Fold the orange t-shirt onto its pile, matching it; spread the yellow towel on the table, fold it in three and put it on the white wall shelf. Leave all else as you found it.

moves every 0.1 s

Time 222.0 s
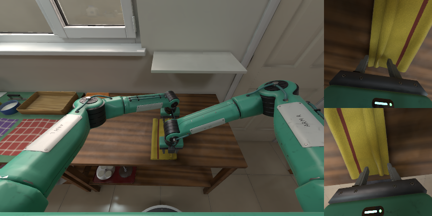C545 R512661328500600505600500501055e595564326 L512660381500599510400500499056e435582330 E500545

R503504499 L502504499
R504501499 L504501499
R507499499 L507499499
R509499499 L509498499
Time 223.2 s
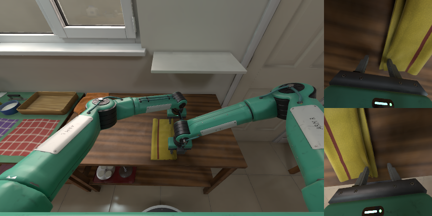C545 R523662328500600505600500501055e605564322 L522661381500599510400500499056e446583329 E500545

R509499499 L508498499
R508498500 L508498499
R508498499 L506499499
R506498499 L505497499
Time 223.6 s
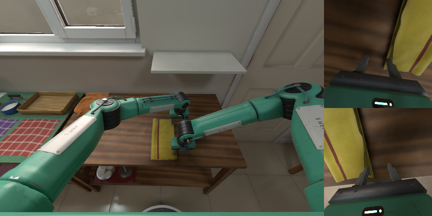C545 R527662328500600505600500501055e608562321 L526661381500599510400500499056e449583329 E500545

R504495499 L504495499
R503492499 L503492499
R502490499 L502490499
R500490499 L500489499
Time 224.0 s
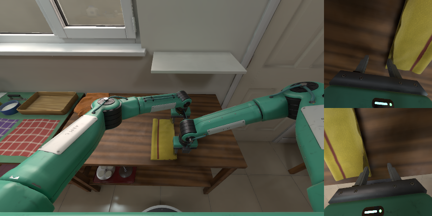C545 R528659327500600505600500501055e610561320 L527659381500599510400500499056e450582329 E500545

R496491499 L497491499
R492493499 L492494499
R486495499 L486495499
R482495500 L482495499
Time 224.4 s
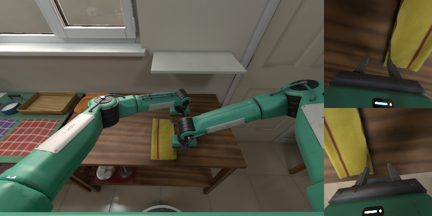C545 R527657328500600505600500501055e608560321 L526656381500599510400500500056e447581330 E500545

R480496499e482498509 L480495500
R481496499 L481496499
R485497499 L484497499e487497501
R489498499 L489498499e491497500
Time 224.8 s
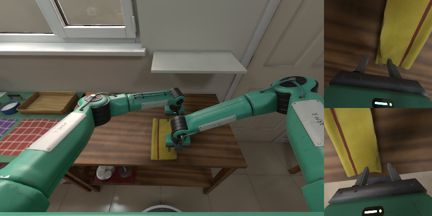C545 R519655328500600505600500501055e602559324 L517654381500599511400500499056e439579330 E500545

L495499499e498499500
hold
L499499499
hold
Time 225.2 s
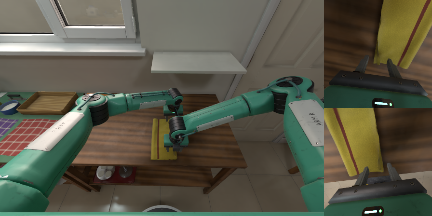C545 R517655328500600505600500501055e600559325 L516655381500599510400500499056e438579331 E500545

hold
R499501499 L499501500
R499503499500500501500 L499504500500500501500
R500507498500500502500 L500507500500500502500
R501510498501500502500 L500509500500500502500
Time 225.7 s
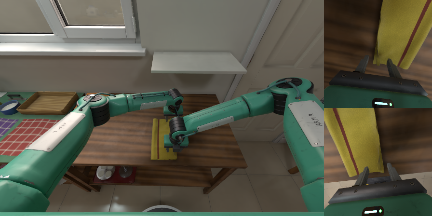C545 R517657327498600505600502501055e601560324 L516656381498599510400499499056e440580330 E500545

R501513498501500502500 L500512500500500502500
R501513497500500502500 L500513500500500502500
R501513497500500502500 L500512501501500502500
R501511498500500502500 L499511501501500502500
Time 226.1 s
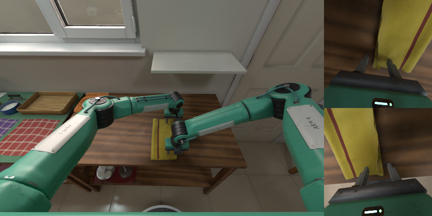C545 R518662327495600505600504501055e603565323 L516662382495599510400495499056e443582330 E500545

R500509498500500502500 L499508500500500502500
R500505498 L499505499
R499502498500500501500 L499501500500500501500
R499501499 L499502500
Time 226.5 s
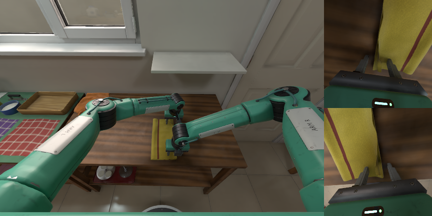C545 R518665327494600505600506501056e604567323 L516664382494599510400494499056e445584329 E500545

hold
hold
R498501499500500501494 L498502500501500500495
R497501499500500501488 L496502500501500500489
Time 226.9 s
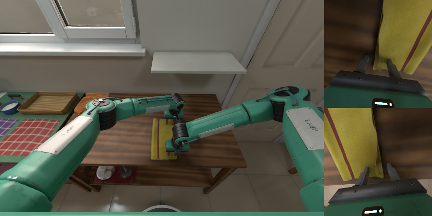C545 R518665327494600505600506501053e604567323 L516664382494599510400494500055e445584329 E500545

R495501499 L495502500
R494501499500500500494 L492502499500499501493
R493501499 L491502499
R493501499500500501493 L492502500500500501493
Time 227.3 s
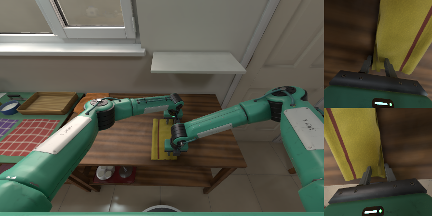C545 R516665327494600505600506501032e602567324 L515664382494599511400494499033e443584329 E500545

R494501500 L493502500
R496501500501500500491 L493502500500500501491
R495501500 L493502500
R495502499500500500495 L494502499500500501495
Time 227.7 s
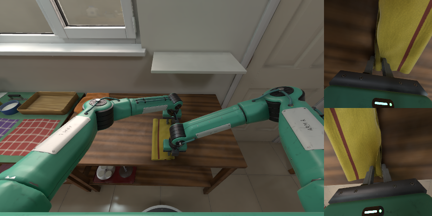C545 R514665327493600506600507501020e601568324 L513664383493599510400493499020e442584330 E500545

R496502499 L494502499
R496502499500500500492 L495502499500500500492
R495502499 L494502500
R496502499500500500494 L494503500500500500493
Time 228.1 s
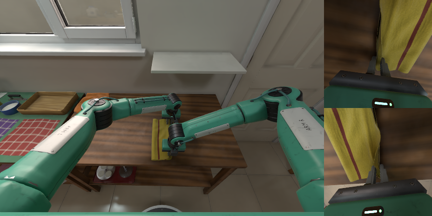C545 R513665327493600506600507501006e600568325 L512664383493599510400493499012e441584330 E500545

R495502499500500500494 L493503500500500500493
R495502498e492499503 L493503499500500500494
Re492498503 L494503499500500500494
L496503500500500500494
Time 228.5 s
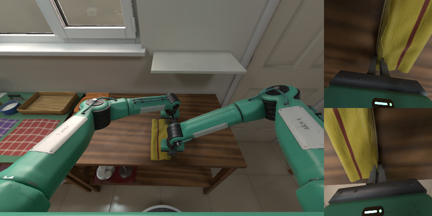C545 R512665327493600506600507501005e598567325 L510664383493599510400493500011e439584330 E500545

R499502499
hold
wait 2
R498499498 L497501499
R498496497 L496499498
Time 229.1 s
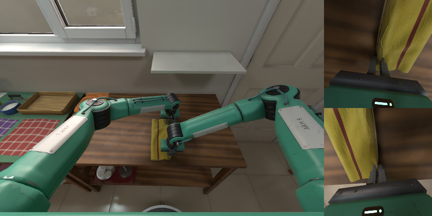C545 R512665327493600506600507501005e598567325 L510664383493599510400493500011e439584330 E500545

R496492496 L494495497
R495488496 L493491496500499500500
R494485495500499500500 L492488494e490491502
R494483494 L492483494500499500500
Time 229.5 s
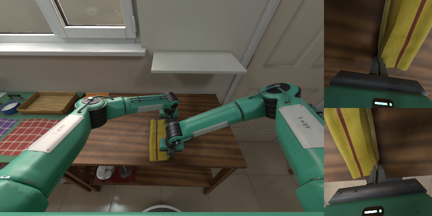C545 R510662326493600505600507501004e597565325 L508662381493599510400493499004e435581330 E500545

R493481493500499500500 L491480494
R493480493500499500500 L491479493500499500500
R493479494500499499500 L491479493
R494478493500498500500 L491477494500498500500
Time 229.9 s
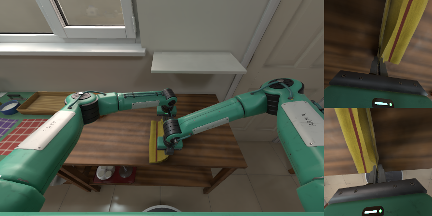C545 R508654323493600505600507502004e596561326 L505654379493599510400493498004e429576331 E500545

R495478493 L492477494
R496477494500499500500 L493478494500498500500
R497478494500498500500 L495478494
R499479495e500486501 L495479495500498500500
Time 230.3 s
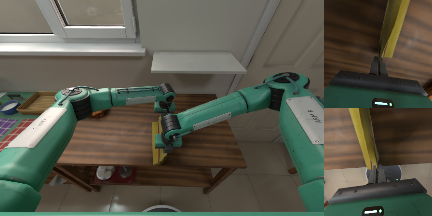C545 R506644321492600505600507505004e596556327 L501644376493599510400493495004e424572331 E500545

R501480496500498499500e501485500 L496481496500497500500e498495501
R502481497500497499500e503486499 L496481496500497500500e496490501
R504482497500495499500 L496481496500496499500e494488501
R506481497500494499500 L495480496500494499500
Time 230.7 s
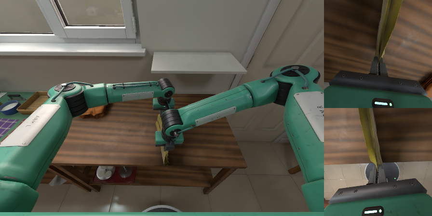C545 R507636320493600505599506510004e597550326 L500636375493599510401494491004e421567332 E500545

R507479497500493499500 L494480495500493499500
R508479498500493499500 L493480495500492499500
R509480498500492498500 L493479495500492499500
R509480499500491498500 L493478495500491498500
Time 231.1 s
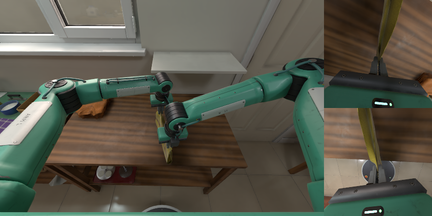C545 R510627319495600504598505520004e601544324 L497628373494599510402496480004e417564331 E500545

R510479500501490498500 L492479495501491498500
R510478500501490498500 L492479495501490498500
R510479501501491497500e508483494 L493479495501490498500
R509480502501491497500e508483494 L493480496500491498500
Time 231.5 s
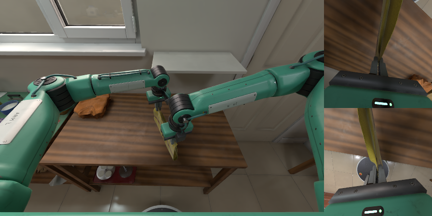C545 R514619320497600505594501533004e605538322 L494619372495599510406499466004e412560330 E500545

R505487501 L495487497500495499500
R502495499 L498495498500498500500
hold
hold
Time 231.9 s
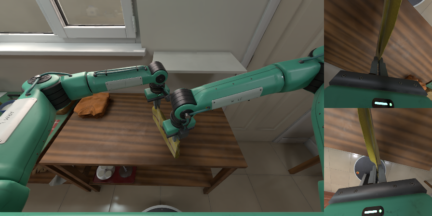C545 R516615320498600505592500538004e606535320 L493615371496599510408500462004e411559330 E500545

hold
hold
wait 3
R501497500500498500500 L500497499500499499500
R504494501501497499500 L499494498501497499500
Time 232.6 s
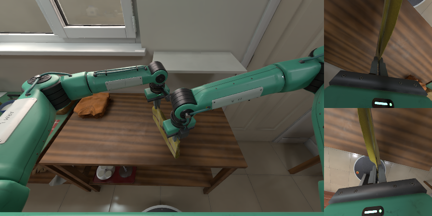C545 R516615320498600505592500539004e606535320 L493615371496599510408500461004e411559330 E500545

R508489503501495498500 L499489498501495498500
R511485504502493497500 L499485497502493497500
R515481506502490496500 L499481497502490496500
R517479507503489495500 L499478496503488496500e493491498
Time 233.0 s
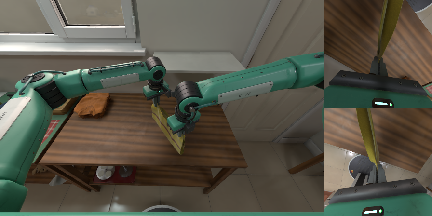C545 R522609323502600508587494550004e610531318 L493609370500599512413506450004e408557329 E500545

R520476509504488495500 L499475496503487495500e493489498
R521473511504486495500 L499473495504486495500e491490498
R522471513504485494500 L500472494504485495500
R522470514505485494500 L501470494505485495500
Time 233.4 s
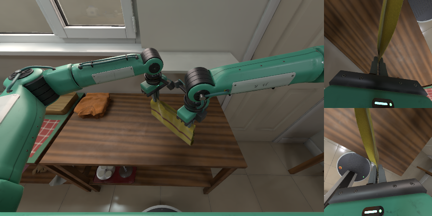C545 R531598328507599514574485565004e616525312 L493598369504598518426515434004e405553328 E500545

R522469515506485494500 L501469494506485494500
R522470515506485494500 L501470493506485495500
R520471515507485495500 L503471493506485495500
R519471515507486495500e515490483 L504472494506486496500e501485499
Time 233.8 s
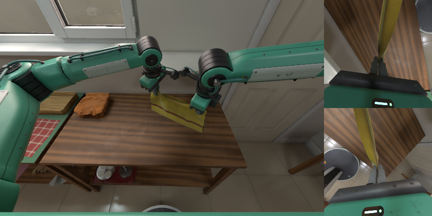C545 R540586335510596525557474578004e623520304 L494586366506596528444527422004e403548328 E500545

R517473515507487496500e513490483 L504474495506487496500
R515475515507488496500e512494485 L504475495506488497500
R514476515507489496500 L504476496507490497500
R514476515507490496500 L505477497507490497500
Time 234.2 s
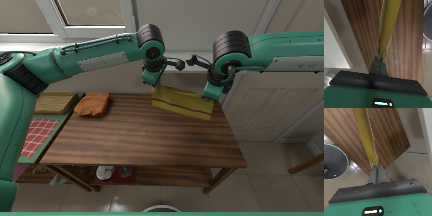C545 R546575341510593536541463583004e629517297 L495576365506592538459537417004e404542327 E500545

R513476517508490497500 L505476499508490497500
R513476518508490497500 L506476500508490497500
R514475520509490497500 L507475501509490497500
R513474521510490497500 L508475502509490497500
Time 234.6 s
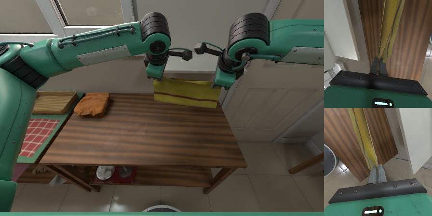C545 R552566350508587548527452583004e634517292 L498566365503587550473549417004e407537328 E500545

R513475521510490497500 L508475502510490498500
R512475521510490497500e510501488 L508475503510490498500
R511476520510491498500e510501488 L508477503510490498500
R510477519510492499500 L507477503509491499500
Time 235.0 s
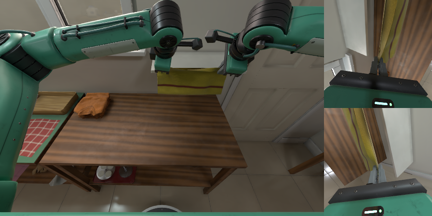C545 R556557358504581559515441579004e638518286 L502557367499580560485559421004e412530328 E500545

R509479518509492499500 L507479503509492499500
R508481517508493499500 L506481503508493499500
R506484514507494499500 L505485503507494500500
R504487511506495500500 L503487502506495500500e510489499
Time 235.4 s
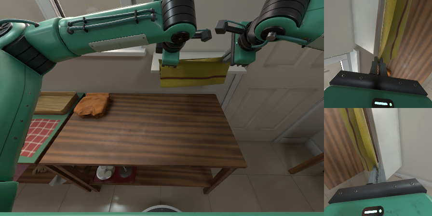C545 R560549366497573569506432573004e642520283 L505549369492572569494569427004e418525328 E500545

R503490507504497500500 L502491500504497500500
R502493504503498500500 L501493500502498500500
L499497500501499500500
R499498500
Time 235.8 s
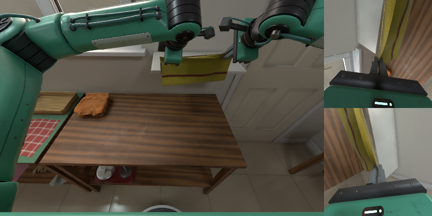C545 R561547368495570571504429570004e643521282 L506547369490570571496571429004e420523328 E500545

hold
L499499498
R499499498
hold
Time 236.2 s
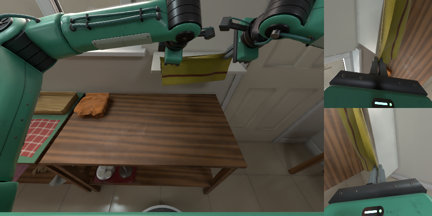C545 R561547368495570571504429570004e643521282 L506547369490570571496571429004e421523328 E500545

R499499498
L498499498
R498499498
hold
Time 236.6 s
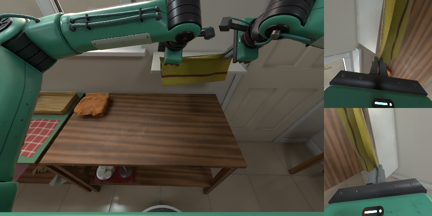C545 R561547368495570571504429570004e643521282 L506547369490570571496571429004e420523327 E500545

hold
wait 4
R500497502 L499498502
R500496505 L500496506501500500500
R500495511502500500500 L500494511502500500500
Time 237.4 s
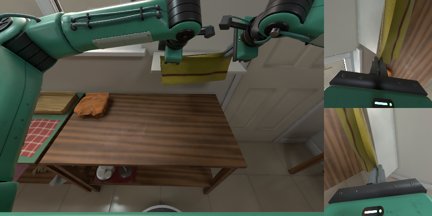C545 R562546369495570571504429570004e643521282 L506546371490570571496571430004e421523328 E500545

R501493516 L501493516503500500500
R502491520503500500500 L501492521503500500500
R502490523504500500500 L501492523503500500500
R502491526504500499500e492496509 L501492525503500500500
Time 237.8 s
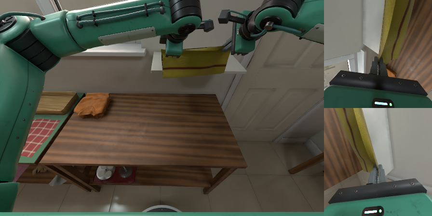C545 R563543379495567574504426567004e641521285 L507543380490567574496574433004e422522328 E500545

R502492526503500499500 L502492526504500499500
R502493526503500500500 L501493527
R502495525503500500500 L501496525503500500500
R502497525503500500500 L501498524503500500500e507500501
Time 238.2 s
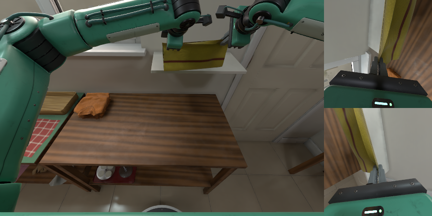C545 R564541390495564576504424565004e638520289 L508542391490564576496576435004e425523328 E500545

R501498525 L501498525503500500500e508501501
R501499526502500500500 L500498527
R501499528 L500500529502500500500
R501500530502501500500 L500500531502500500500
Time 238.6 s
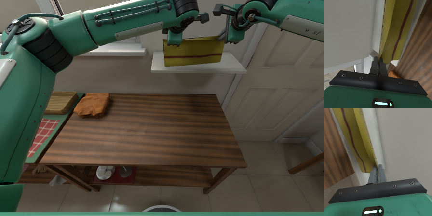C545 R565541402495563578504422563004e634521294 L509541403490562578496578437004e429524329 E500545

R501500532503500500500 L500500532502500500500
R502499532503500499500e484500517 L501500532503500499500
R502499532 L501500532
R501499533502500500500 L500500532502500500500
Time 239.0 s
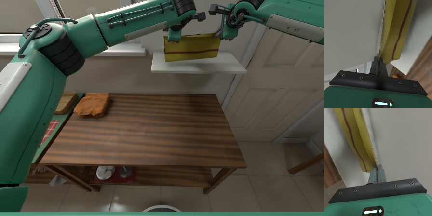C545 R566542416496561579504421561004e628521300 L510542418490560579497579439004e435526330 E500545

R501500533502500500500 L500500533502500500500
R502500532 L500500532502500500500
R501500530502500500500 L500500531502500500500
R501500528 L500499528502500500500e527504499
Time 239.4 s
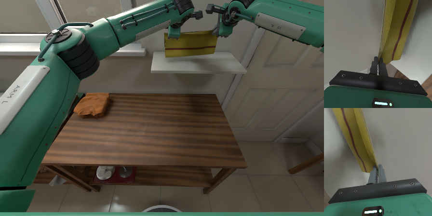C545 R567543430495559580504420560004e621523307 L511543431490559580496580440004e444529330 E500545

R501499526502501500500 L500499526502500500500
R501499523502501499500 L499498524502500499500
R500499521 L499500521502500499500
R500499518501500500500 L499499518
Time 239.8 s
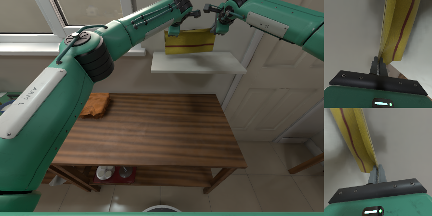C545 R568543440496558581504419558004e614525313 L511543442491558581496581442004e454530329 E500545

R500499514501500500500 L499499513
R500499508 L499499508501500500500
R500498504 L498499504
R499498501501500500500
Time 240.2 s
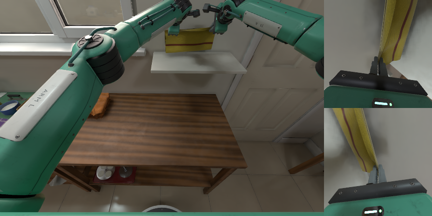C545 R568543444496558582504418558004e610526315 L512543446491557582496582442004e461531328 E500545

hold
hold
hold
hold
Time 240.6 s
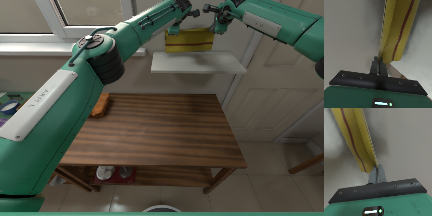C545 R568543445495557582504418557004e610526315 L512543446491557582496582442004e462531328 E500545

hold
hold
hold
hold
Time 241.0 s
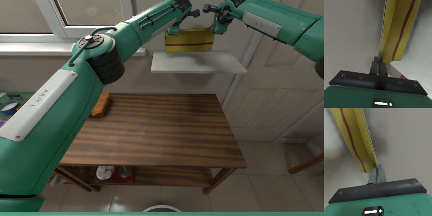C545 R568543445495557582504418557004e610526315 L512543446491557582496582442004e462531328 E500545

hold
hold
hold
hold
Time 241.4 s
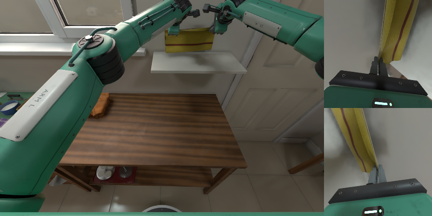C545 R568543445495557582504418557004e610526315 L512543446491557582496582442004e462531328 E500545

hold
hold
L498499498
R499500500 L498501499
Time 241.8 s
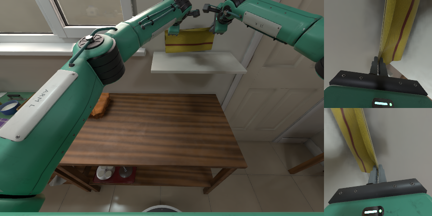C545 R568543445495557582504418557004e610526315 L512543446491557582496582443004e462531328 E500545

R499503502 L498503500501500500500
R499507504501500500500 L498507502
R499510504 L497510504
R499511504 L498511503501500500500
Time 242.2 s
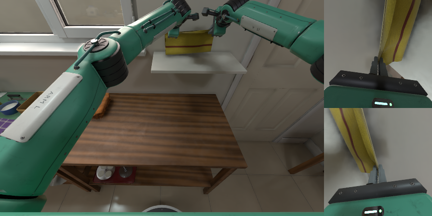C545 R568547447495557582504418557004e609528316 L512547448491556582496582443004e464533328 E500545

R500510502501500499500 L498510501
R499509499 L498510498502499500500
R499509496501500500500 L497509495
R499509493e503502499 L498509492501500500500
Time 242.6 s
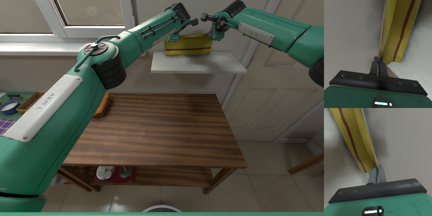C545 R568552447495556583504417556004e610530317 L512551448490555583497583445004e462536329 E500545

R499509491501500500500 L498509490
R499508490 L498510489501500500500
R499509489501500500500 L498510489
R499509489502500500500 L498510488501500500500
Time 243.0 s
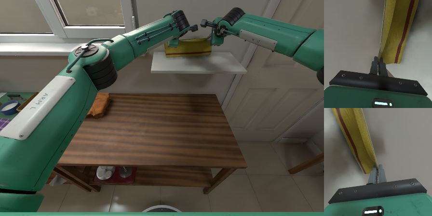C545 R568556443495554584504416555004e614530314 L512556445490554584496584446004e455538331 E500545

R499509488 L498510487501500500500e486503501
R499509486502500500500 L498509485501500500500
R499509484 L497509484502500500500
R499509483502500500500 L498509483502500500500
